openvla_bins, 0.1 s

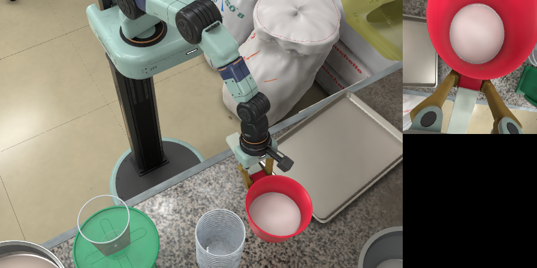R 133 113 1092, 12 74 66, -87 40 -29, 27. Camera 1154, 0 -54 -84

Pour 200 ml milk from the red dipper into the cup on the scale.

130 118 112 127 130 130 0
